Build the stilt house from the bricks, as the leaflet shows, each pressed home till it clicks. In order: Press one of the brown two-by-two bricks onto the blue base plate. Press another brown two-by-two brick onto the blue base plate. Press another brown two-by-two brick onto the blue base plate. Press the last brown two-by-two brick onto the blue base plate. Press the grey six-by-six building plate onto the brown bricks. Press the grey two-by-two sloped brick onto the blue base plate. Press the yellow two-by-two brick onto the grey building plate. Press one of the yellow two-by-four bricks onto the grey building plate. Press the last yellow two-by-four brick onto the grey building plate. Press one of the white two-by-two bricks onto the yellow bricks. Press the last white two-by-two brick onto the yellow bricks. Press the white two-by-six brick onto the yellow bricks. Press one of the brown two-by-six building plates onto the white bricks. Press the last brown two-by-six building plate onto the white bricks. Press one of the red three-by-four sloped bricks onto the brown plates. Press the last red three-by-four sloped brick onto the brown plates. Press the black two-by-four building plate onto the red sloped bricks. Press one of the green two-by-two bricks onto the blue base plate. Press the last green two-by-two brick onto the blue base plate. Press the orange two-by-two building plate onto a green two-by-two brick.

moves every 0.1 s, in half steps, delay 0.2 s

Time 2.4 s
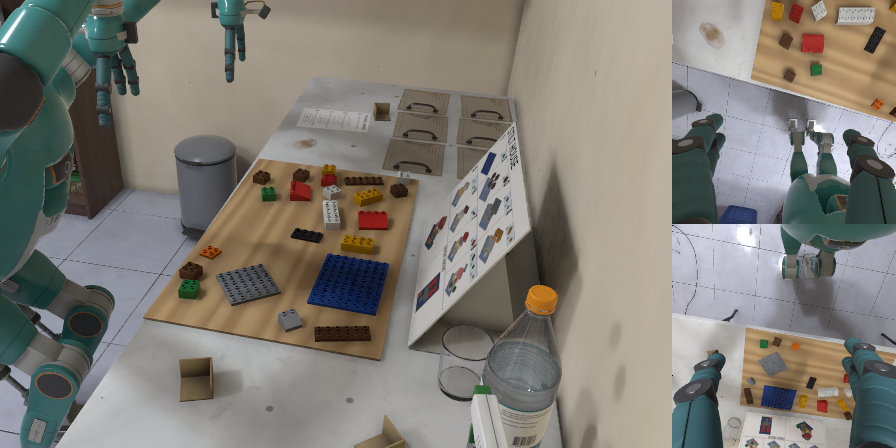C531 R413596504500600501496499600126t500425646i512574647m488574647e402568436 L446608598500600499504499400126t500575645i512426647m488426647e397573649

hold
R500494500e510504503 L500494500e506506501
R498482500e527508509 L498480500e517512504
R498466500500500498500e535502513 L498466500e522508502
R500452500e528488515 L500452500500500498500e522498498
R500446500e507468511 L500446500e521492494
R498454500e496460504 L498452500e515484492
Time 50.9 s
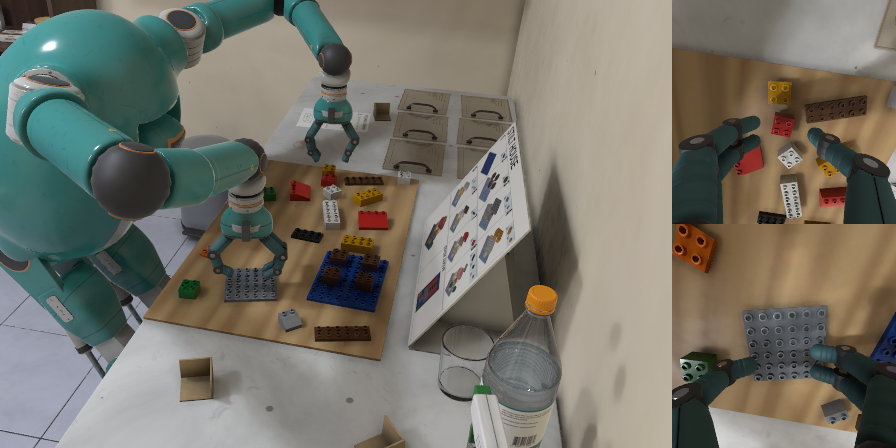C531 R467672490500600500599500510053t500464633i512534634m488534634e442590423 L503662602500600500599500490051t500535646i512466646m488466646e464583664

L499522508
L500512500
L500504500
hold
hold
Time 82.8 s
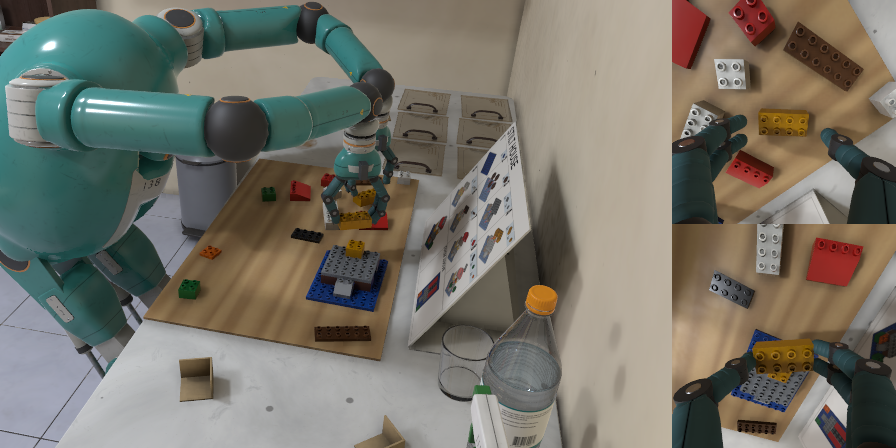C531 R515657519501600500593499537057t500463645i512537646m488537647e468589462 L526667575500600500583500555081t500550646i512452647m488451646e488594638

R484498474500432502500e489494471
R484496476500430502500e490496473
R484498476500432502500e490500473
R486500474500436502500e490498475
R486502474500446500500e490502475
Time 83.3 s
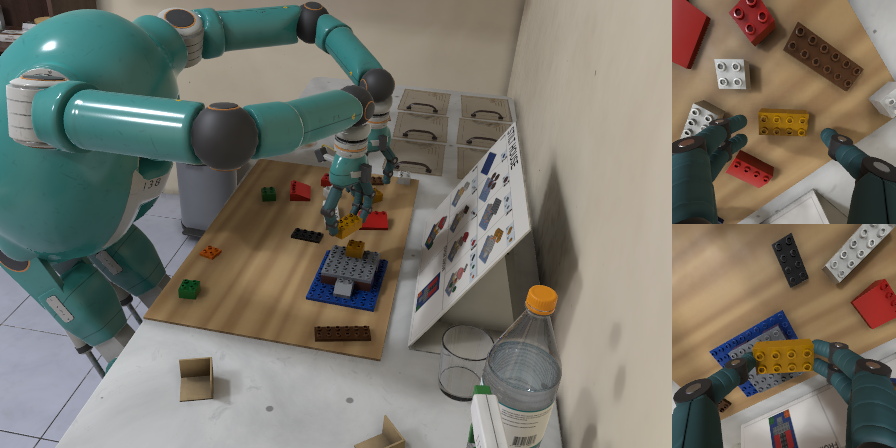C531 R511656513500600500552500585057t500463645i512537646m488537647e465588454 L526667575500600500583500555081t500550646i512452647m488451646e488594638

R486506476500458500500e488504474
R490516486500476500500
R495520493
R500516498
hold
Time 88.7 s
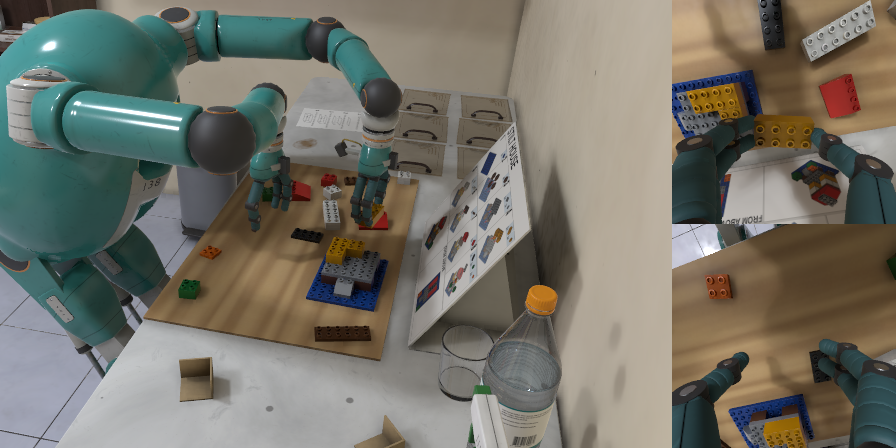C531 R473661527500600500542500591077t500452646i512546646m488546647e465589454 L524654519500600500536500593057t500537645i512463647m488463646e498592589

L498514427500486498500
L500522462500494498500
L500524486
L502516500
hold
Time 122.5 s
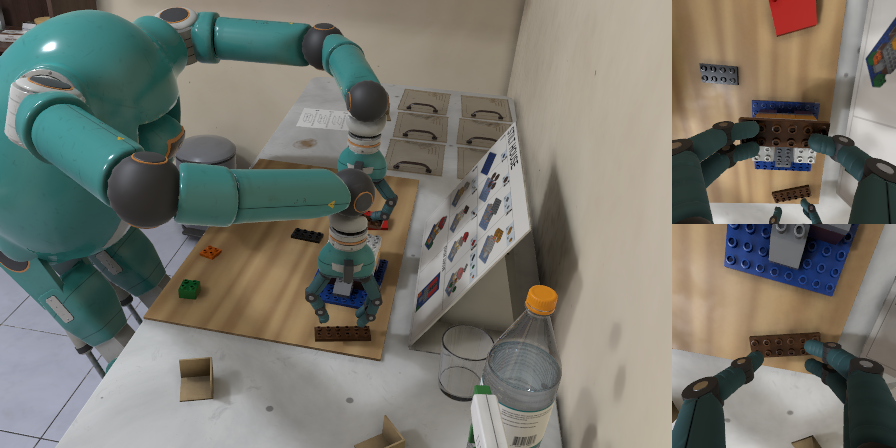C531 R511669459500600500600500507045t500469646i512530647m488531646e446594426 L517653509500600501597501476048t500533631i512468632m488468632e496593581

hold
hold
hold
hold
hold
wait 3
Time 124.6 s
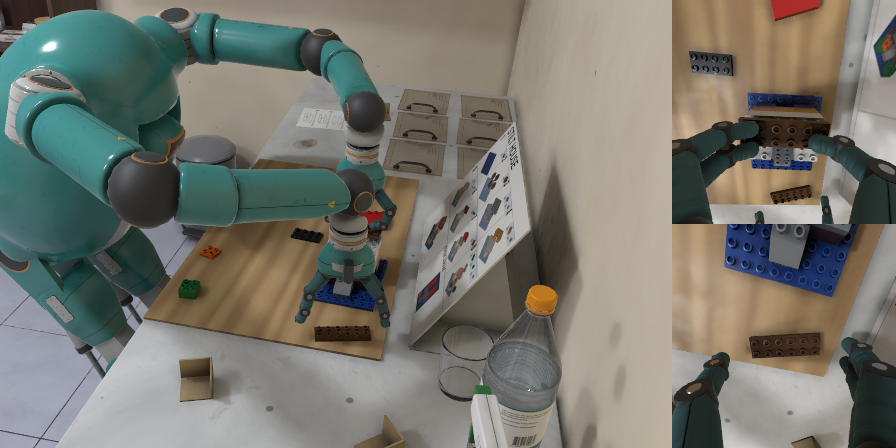C531 R511668459500600500600500507126t500428647i512573647m488573647e446594426 L516656509500600500597500476048t500533630i512468631m488468631e496594581

Rt500509500i500492500m500492500 L500504500
Rt500513500i500489500m500488500 L500510500498498500500
Ri500489499 L500512500e501500504
Rt500509499i500490499m500491499 L500510502
Rt500507499i500489499m500490499 L498504500
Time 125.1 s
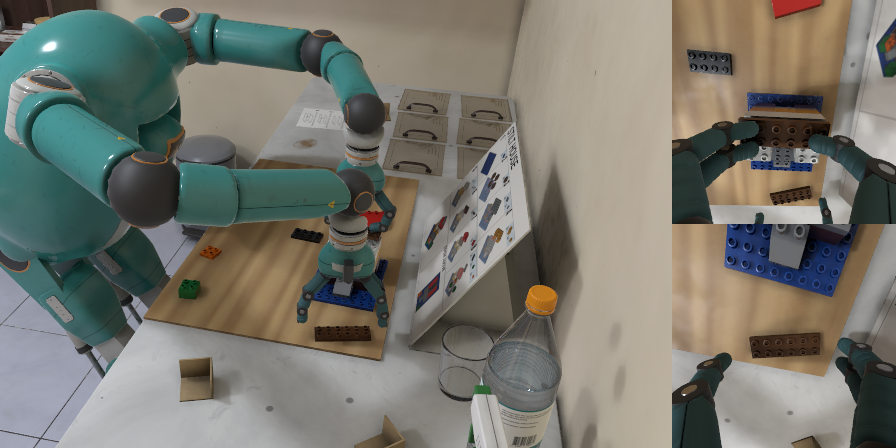C531 R511669459500600500600500507110t500436646i512563647m488563647e446594426 L516657509500600499597500477048t500533630i512468631m488468631e496595581

Rt500506500i500488500m500490500 L495502497
Rt500506500i500487500m500489500 L497502494
Rt500507500i500487495m500488498 L503502495
Rt500507500i500487491m500489495
Rt500508500i500493494m500488489 L500502502
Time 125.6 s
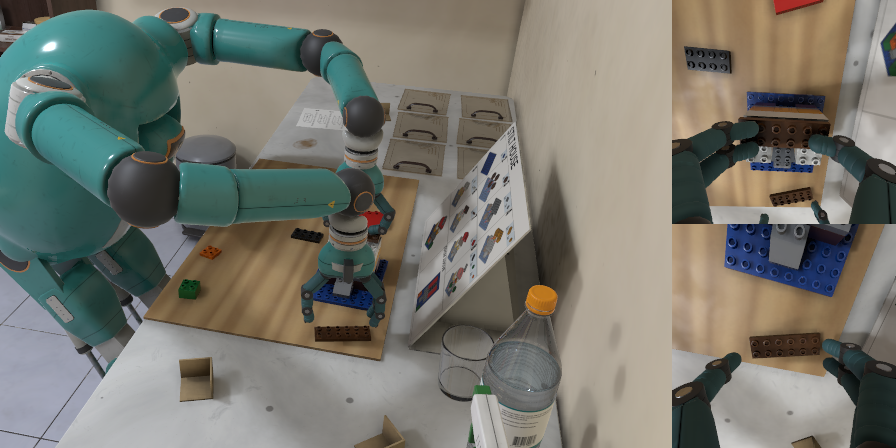C531 R511668459500600500600500507084t500446646i512545646m488548647e446594426 L516658508500600499597500477048t500533630i512467631m488467631e496595581

Rt500508498i500495493m500494493 L499508504
Rt500509494i500497494m500496493 L498520502
Rt500509491m500498496 L500530502
Rt500505494i500499498 L500542502
R502508500t500504494 L500546502t500493500i500506499m500507499
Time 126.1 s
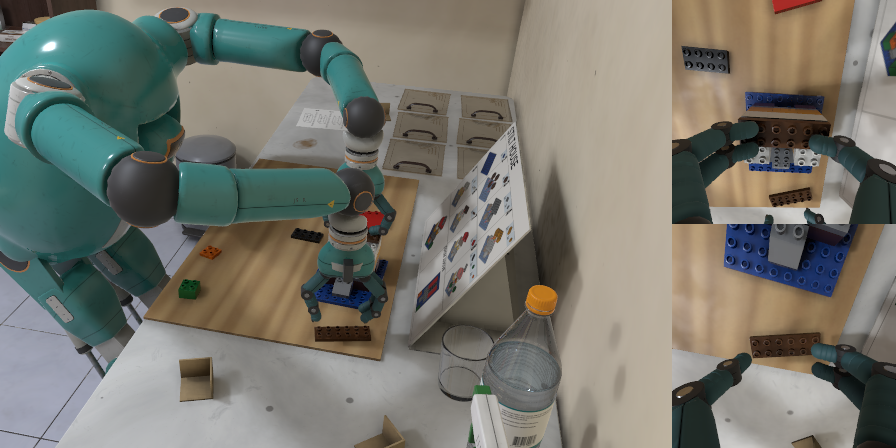C531 R511668459500600500600500507059t500459640i512534634m488535636e446594426 L516658509500600499597500477049t500533629i512467630m488467630e496595581

R504516499t500503495
R504520499t500502501i500498500m500498499
R506518499t500499502i500501500m500500499
R506512499t500501500i500499500
Rt500501497i500501500m500501500
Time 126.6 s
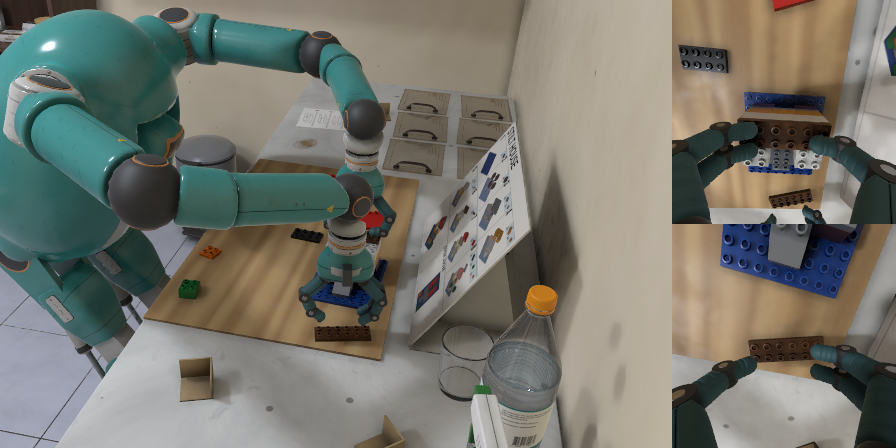C531 R511672459500600500600500507053t500463636i512534634m488534634e446596426 L516659509500600498597500477049t500533628i512467629m488467629e496596581

hold
Rt500500498
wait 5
R504502497
R506502497
R506504497
Re500494502
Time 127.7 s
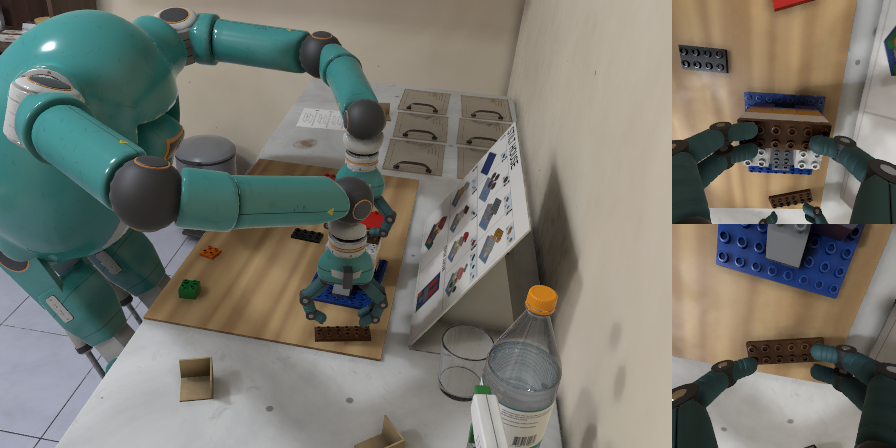C531 R511672459500600500600500507053t500464633i512534634m488534634e446596426 L516659509500600498597500477049t500533628i512467629m488467629e496596581

hold
hold
L500542500504500510500
R504502497 L502546500507500519500
L500546500507500517500
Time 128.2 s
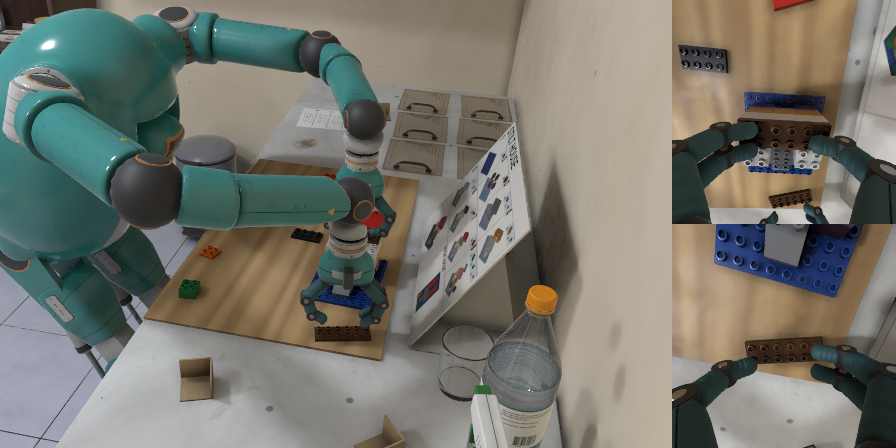C531 R511672459500600500600500507053t500464633i512534634m488534634e446596427 L516659509499600498597501477049t500533628i512467629m488467629e496596580

L498546502504500510500
L496544503500500498500
L494542503498500488500
L494540503499500482500
L496540501497500482500
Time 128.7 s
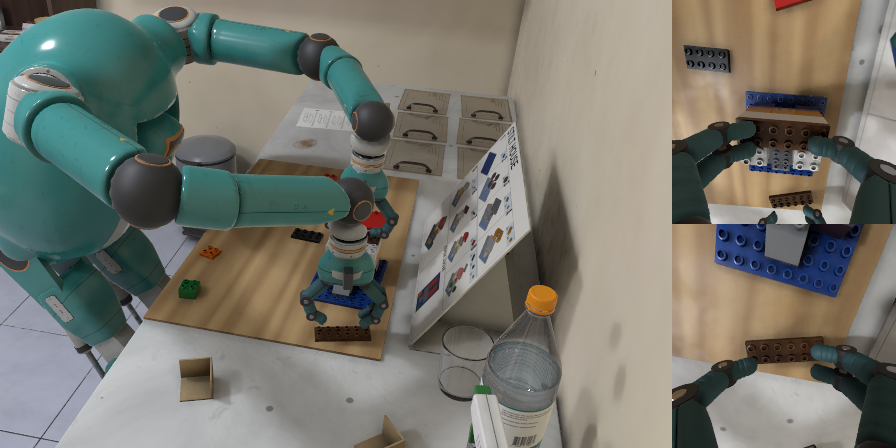C531 R511672459500600500600500507053t500464633i512534634m488534634e446596427 L517659508497600498597502477049t500532627i512466629m488466630e496596581

L498540500498500486500
hold
L502540500501500494500
hold
hold
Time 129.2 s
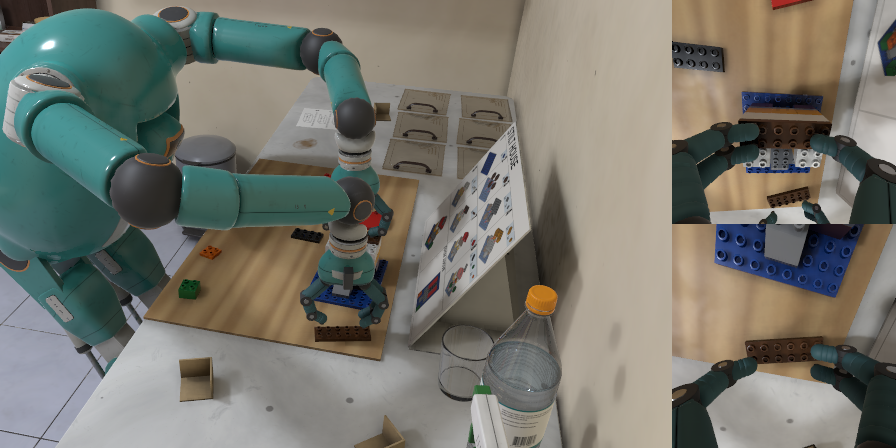C531 R511672459500600500600500507053t500464633i512534634m488534634e446596427 L516659509506600496597493478049t500535631i512469626m488469627e497595583

L504524499501500496500t500496499i500502501m500502501
L506510499502500498500t500499500i500501500m500501500
L508504499501500496500t500501501i500499502m500499502
L506500499t500503505i500497505m500497505
L504492499500500500500t500503504
L504482501501500506500
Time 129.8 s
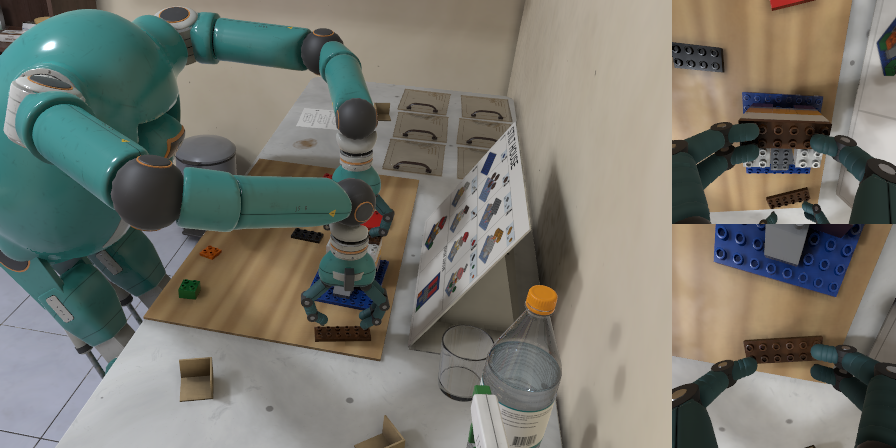C531 R512672458500600500600500507053t500464633i512534634m488534634e446596427 L517659508506600498597493477049t500535632i512469627m488469627e497594583

L502474500502500510500
L502470500502500510500i500499502m500499502
L500482498t500500499i500499503m500499503
Lt500499499i500499503m500499503
L500502500
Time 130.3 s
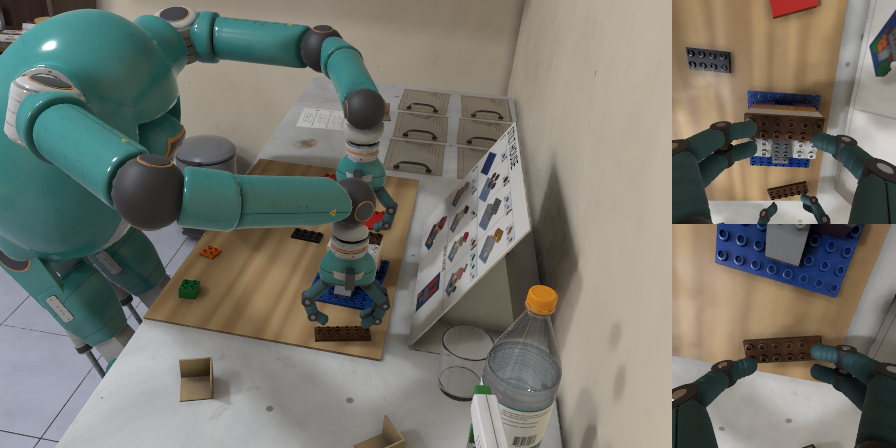C531 R512672459500600500600500507053t500464633i512534634m488534634e446595427 L517653509500600498597500478055t500538635i512465633m488465633e496592581

Li500499501
Lm500500501
Li500500501
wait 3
R502516500 L500502500
R504530499
R504530499
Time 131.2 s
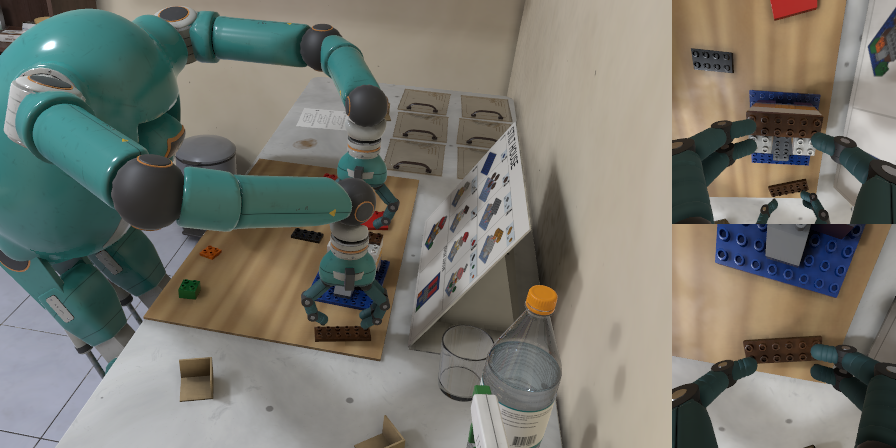C531 R512673459500600500600500507053t500464633i512534634m488534634e447596427 L517653509500600498597500477055t500537634i512464636m488464636e496592581

R502520500
hold
R498512498t500501500m500501501
Ri500502502m500502502
hold
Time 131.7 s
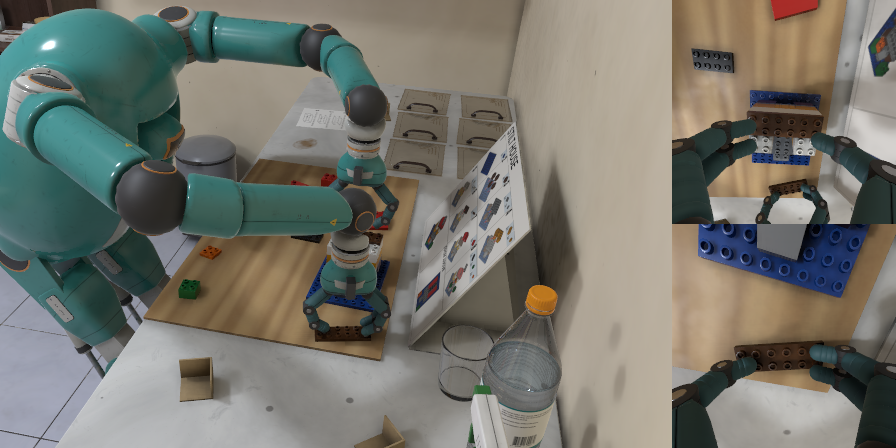C531 R513677459501600500600499507053t500464633i512533633m488533633e447598427 L517653509500600498597500477055t500537634i512464636m488464636e496592581

Ri500497498m500496498 L500502502
R498512500i500496498 L493504517502504500500
R498514500i500496498m500496498 L484504539502508500500
Rt500501500i500496499m500497499 L471506570500526500500
Ri500495500m500495500 L460508592500544502500
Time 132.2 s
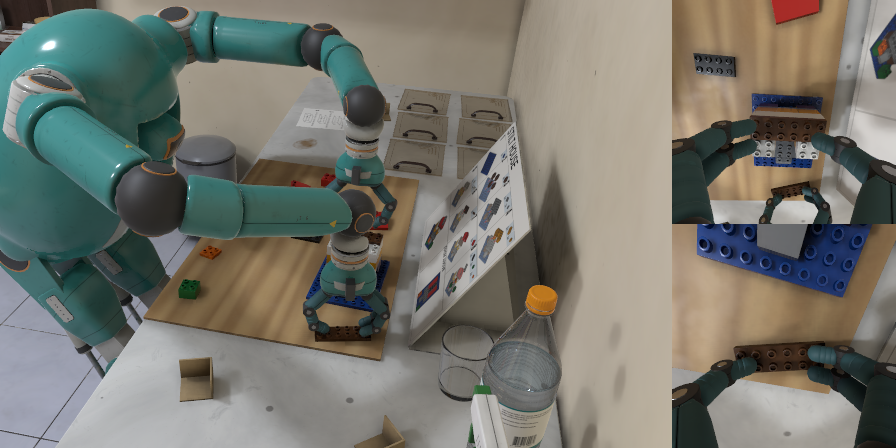C531 R512677459501600500600499507049t500464632i512530631m488530631e447598427 L515654513500600499597500475055t500537634i512464636m488464636e497592586

Ri500499500m500495500 L453510607500560502500
Rt500504499m500499500 L449510612500568502500
R498506500t500507498i500498499m500498499 L448512614502570502500
R498504500t500510497i500496498m500496498 L450512614502570502500
R498500500t500511497i500495498m500495498 L450512614502570502500
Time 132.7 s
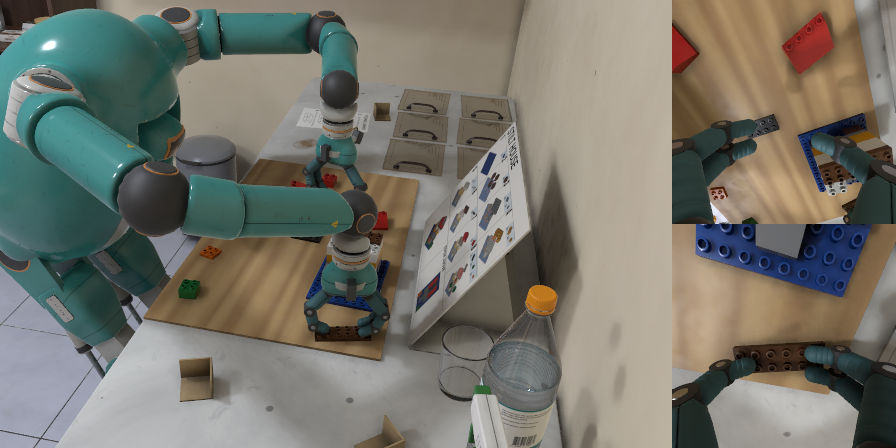C531 R513677459500600500600500507048t500463632i512528631m488528631e447599428 L502656541500600499570499429055t500537634i512464636m488464636e497592615

R498494500 L448512616500570502500
R500478502 L449512612500568502500e448482606
R501458508500502498500m500494498 L451514607502564500500e442478601
R503446540500510500500 L458520588502546500500
R506440576500516500500e527468528 L469528568502526502500
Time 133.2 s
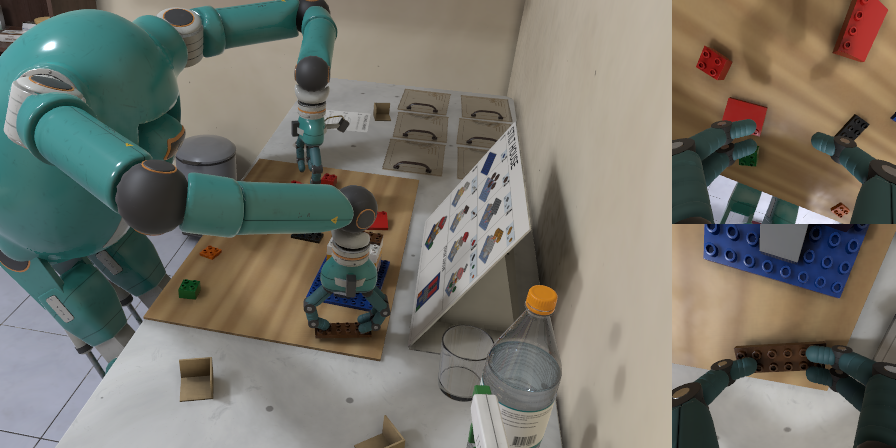C531 R512671460501600500600499505048t500464632i512529631m488529631e447596427 L488660573501600500510500401055t500537634i512464636m488464636e484588644

R509442602500522500500e540468544 L484530537500510502500
R508446612500526502500 L494528513
R509448614500526502500 L500516502
R508454610500526500500 L500506500
R506468596500520500500
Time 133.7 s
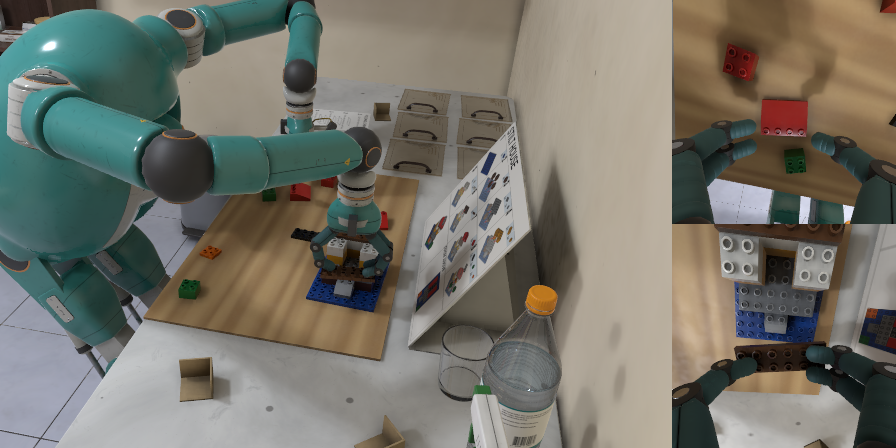C531 R514658485500600500599500486048t500464632i512529631m488529631e457589439 L484666580500600500503500400055t500537634i512464636m488464636e478589652

R505486578500512500500e529490552
R503506544
R503518516502502500500
R500518500
hold
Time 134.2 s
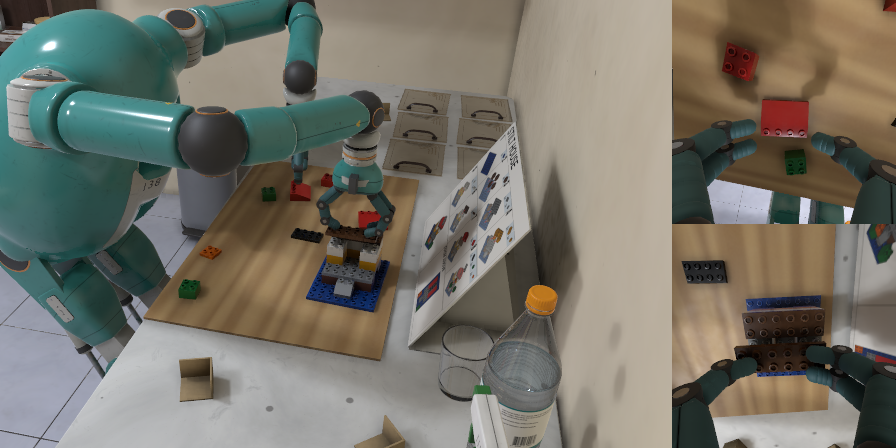C531 R515655502500600500597500476048t500464632i512529631m488529631e463588449 L484666580500600500503500400055t500537634i512464636m488464636e478589652

hold
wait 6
R498498500
hold
hold
hold
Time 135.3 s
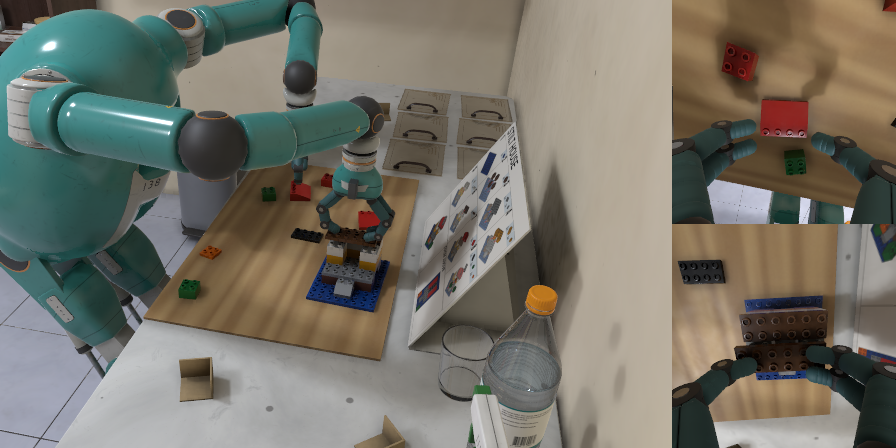C531 R515656502500600500597500476048t500464632i512529631m488529631e463589449 L484666580500600500503500400055t500537634i512464636m488464636e478589652

Li500499500
Lt500506505i500495504m500495504
Lt500518511i500483510m500483510
Lt500528511i500471511m500471511
Lt500528507i500473507m500473507
Lt500519502i500479501m500479501
Lt500512499i500489499m500489499
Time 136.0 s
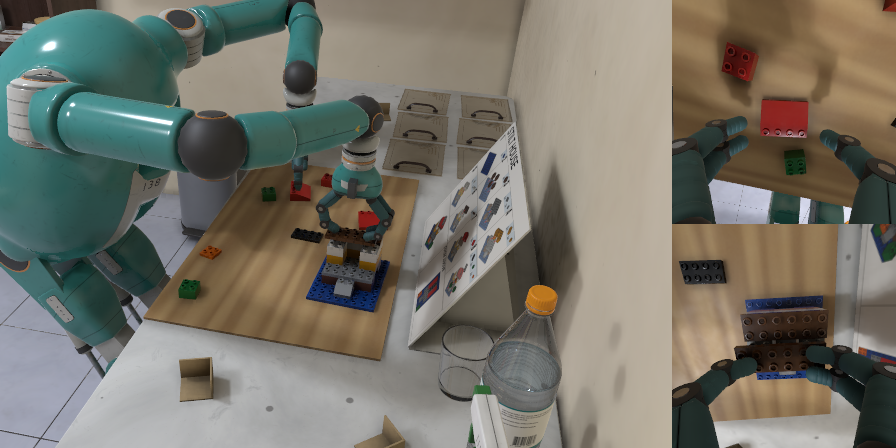C531 R515656502500600500597500476048t500464632i512529631m488529631e463589449 L484666580500600500503500400100t500558646i512442647m488442647e478589652

hold
Li500498500
hold
R500502500 Lt500495500i500505500m500505500
R506508497 Lt500487500i500513500m500513500
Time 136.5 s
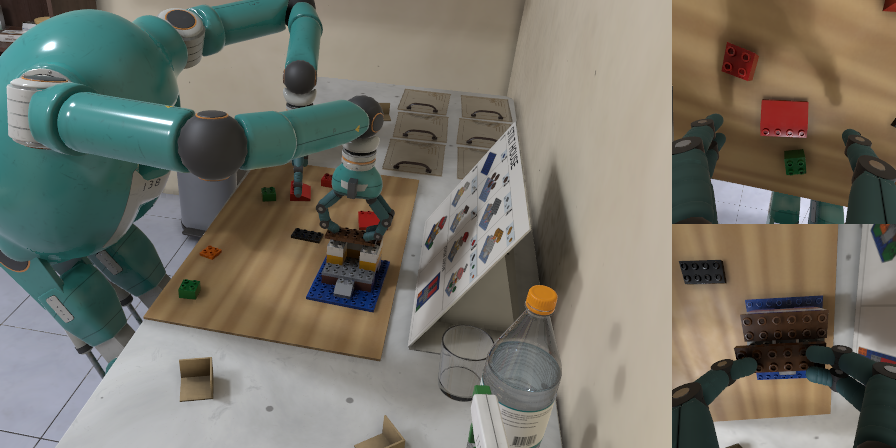C531 R515656502500600500597500476048t500464632i512529631m488529631e463589449 L484666580500600500503500400126t500575645i512426646m488426646e478589652

R509516494500502502500 Li500512500m500512500
R507516495 L502500500t500490500i500511500m500512500
R504510497 Lt500493500i500512500m500512500
R502506502 L500502498t500495500i500512500m500511500
R503504504 L500506498t500495500i500505500m500505500
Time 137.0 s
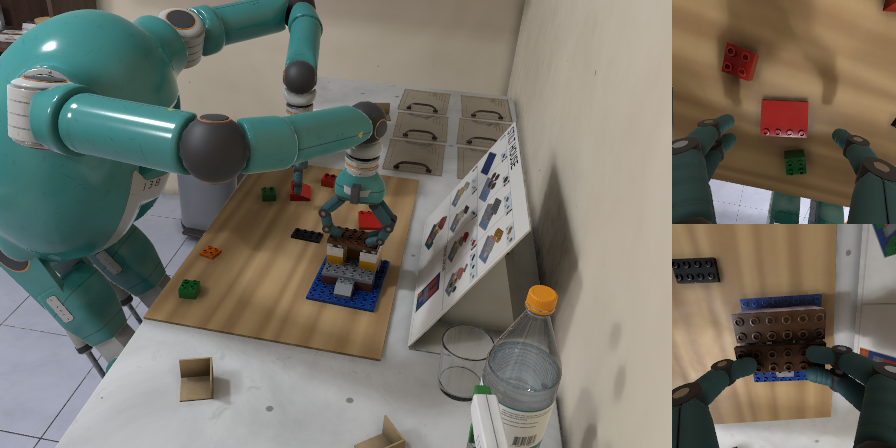C531 R517658501499600501597501475048t500464632i512529631m488529631e463591450 L485666580500600500503500400103t500561646i512441647m488441647e478589652

R499502504 L500506500t500494500i500504500m500504500
R496502503 Lt500496500i500501500m500501500
R498502500 Lt500501500i500505500m500505500
R502504498 Lt500500499i500501500m500501500
R502514498 Lt500499500i500501500m500501500
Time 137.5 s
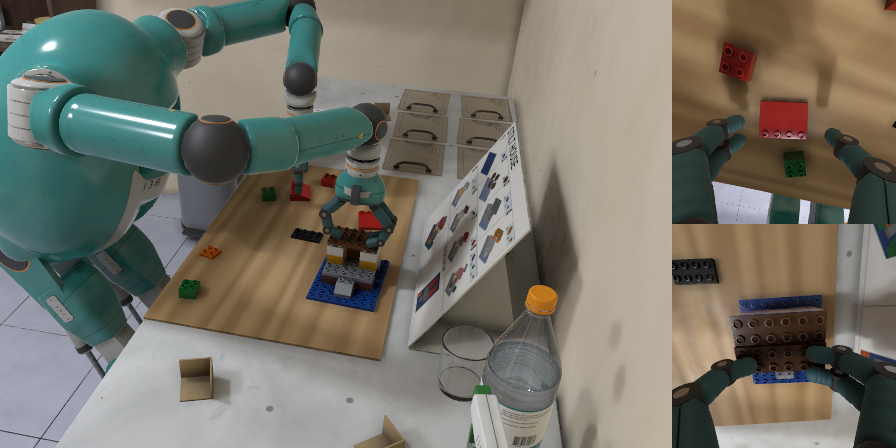C531 R517659502499600501597501475048t500464632i512529630m488529631e463591450 L485667580500600500503500400087t500554646i512450647m488450647e479590652

R502524500 Lt500492500i500504500m500504500
R500534500 Lt500498500i500501500m500501500
R500542498 L502502500t500494500i500504500m500504500
R500540498 Lt500500499i500498500m500498500
hold
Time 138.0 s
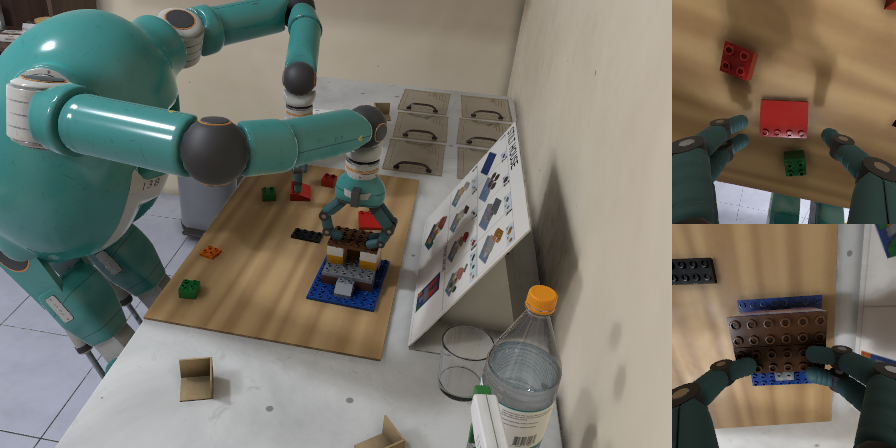C531 R517660501500600501597500475048t500463631i512529630m488529629e463592450 L484667580500600500503500400080t500550646i512453647m488453647e479590652

Lt500502500m500497500
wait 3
L506500499
L508500499
hold
hold
